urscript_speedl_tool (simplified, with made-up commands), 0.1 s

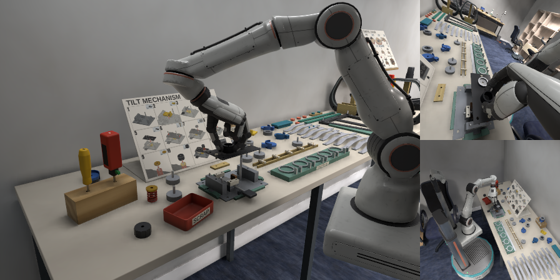R 62 324 935, 7 98 18, 99 -9 14, 28, tips 21 43 176, 33 93 178, 8 90 177, -15 61 79, -31 60 72. Base. Camera 476, 0 31 95, 100 -1 0

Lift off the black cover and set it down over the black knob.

speedl(in_tool([0.000, 0.000, 0.000, 0.00, 0.00, 0.00]), a=5)
rq_move(231)
set_thumb([0.000, 0.000, 0.000])
set_index([0.000, 0.000, 0.000])
set_middle([0.000, 0.000, 0.000])
set_ring([0.000, 0.000, 0.000])
set_little([0.000, 0.000, 0.000])
set_base([0.000, 0.000, 0.00])
